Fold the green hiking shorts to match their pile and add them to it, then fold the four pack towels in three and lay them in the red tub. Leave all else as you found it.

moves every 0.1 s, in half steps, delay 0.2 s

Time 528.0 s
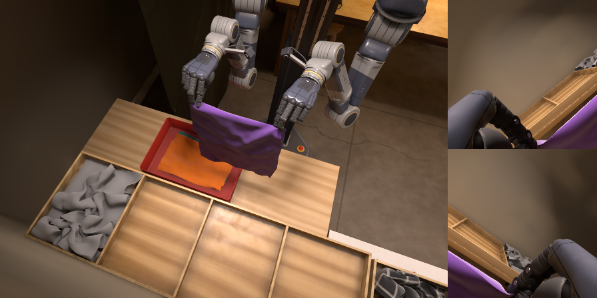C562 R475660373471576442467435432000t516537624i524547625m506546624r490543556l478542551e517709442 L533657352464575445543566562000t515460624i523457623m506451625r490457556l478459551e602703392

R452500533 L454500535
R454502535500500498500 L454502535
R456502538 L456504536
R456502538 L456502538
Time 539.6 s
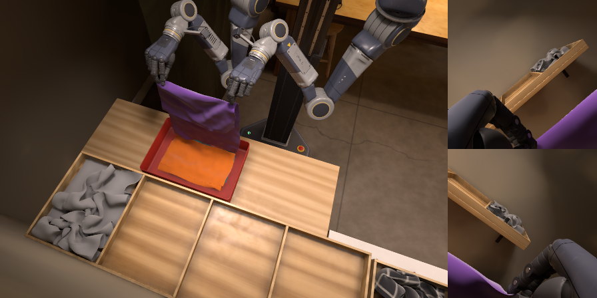C562 R446673403476584452463446425000t516537624i524547625m506546624r490543556l478542551e506708442 L504670382470584455547554569000t515460624i523457623m506451625r490457556l478459551e582696397

hold
hold
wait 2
R501508496502500498500 L501512496502500498500
R498518490507500497500 L500524490507500497500
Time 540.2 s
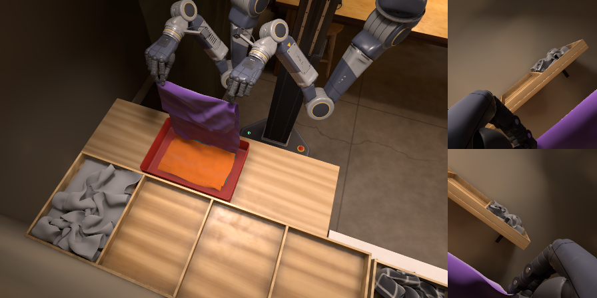C562 R446673403476584452463446425000t516537624i524547625m506546624r490543556l478542551e506708442 L504670382470584455547554569000t515460624i523457623m506451625r490457556l478459551e582696397

R495526481511500496500 L497534481509500495500
R494534475513500494500 L494542475511500494500
R493538469513500494500 L491544468511500494500
R489540464511500496500 L489540466509500493500
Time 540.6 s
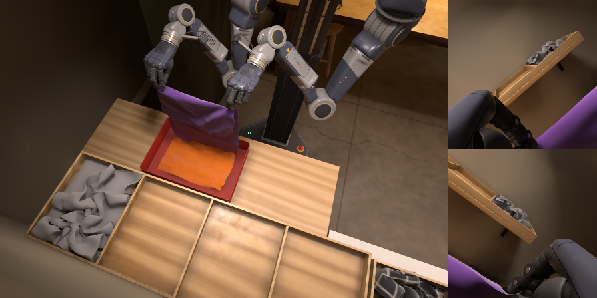C562 R445679399479588458461453421000t516537624i524547625m506546624r490543556l478542551e507708442 L503678378473588460549548573000t515460624i523457623m506451625r490457556l478459551e584698397

R488538462509500497500 L487538464509500493500
R488536462507500497500 L488538462507500495500
R488536462507500497500 L488536460507500497500
R488534460509502497500 L488536460507500495500
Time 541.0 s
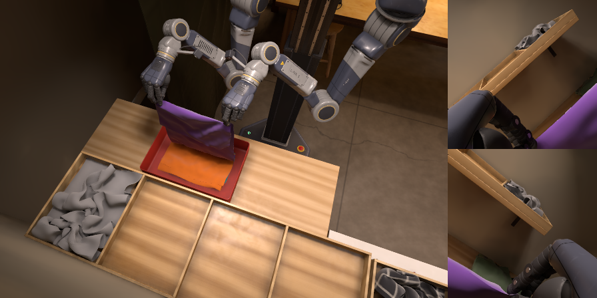C562 R442689391483592465460461417000t516537624i524547625m506546624r490543556l478542551e509708442 L499688370478592466551540576000t515460624i523457623m506451625r490457556l478459551e586699396

R488534460509502497500 L488536460507500495500
R488536462507500497500 L488536460507500497500
R487536464507500497500 L488536462507500497500
R490536462504500499500 L487536464507500497500
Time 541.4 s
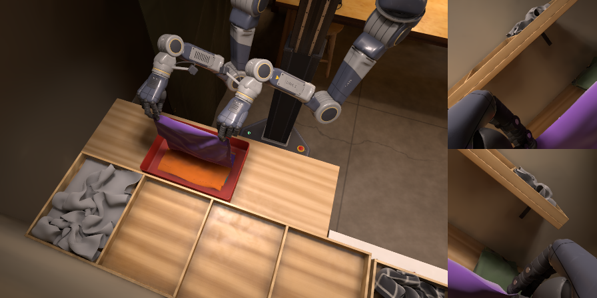C562 R438697382485594471458467415000t516537624i524547625m506546624r490543556l478542551e508708440 L496696361482594472553534578000t515460624i523457623m506451625r490457556l478459551e587698395

R490538462504500499500 L489538464505500497500
R489540464505500497500 L489540464505500497500
R489538464504500499500 L489540464504500499500
R489538464504502499500 L489538464504500499500
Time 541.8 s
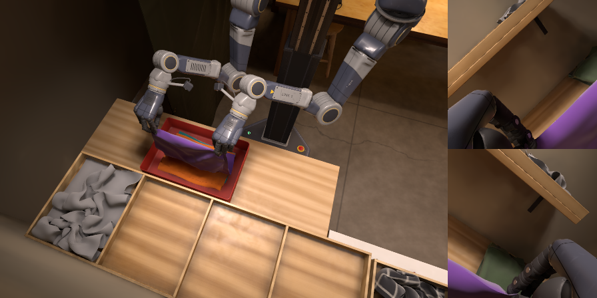C562 R435706373488596475458472414000t516538624i525547625m506546624r490543556l478542551e508707438 L493705352485596476554528580000t515460624i523457623m506451625r490457556l478459551e587697393

R489538464504502499500 L489538464505500497500
R489538466506500499500 L489538464505502497500
R489538468506500499500 L491538466504500499500
R490534470504500499500 L492534471504500499500
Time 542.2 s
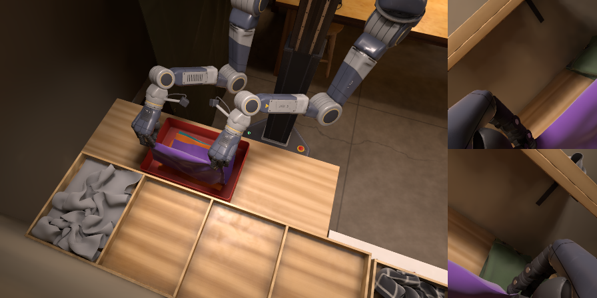C562 R432716365489597479457476413000t516538624i525547625m506546624r490543556l478542551e506706435 L490715344487597480555524580000t515460624i523457623m506451626r490457556l478459551e585695391

R495526477502500498500 L493526477
R497516483 L497518483502500500500
R499508494 L499508494
R502500500
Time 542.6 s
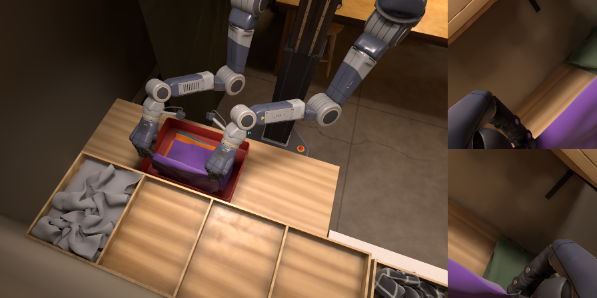C562 R430722359491598481457479412000t516538624i525548625m506546624r490543556l478542551e504705432 L488721338488598482555521581000t515460624i523457623m506451626r490457556l478459551e584693389

L504498503
hold
hold
hold
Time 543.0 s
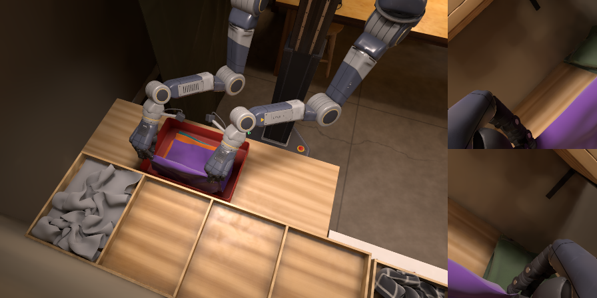C562 R430723359490598481457479412000t516538624i525548625m506546624r490543556l478542551e504705432 L488722338488598483555521581000t515460624i523457623m506451626r490457556l478459551e584693389

hold
hold
hold
hold
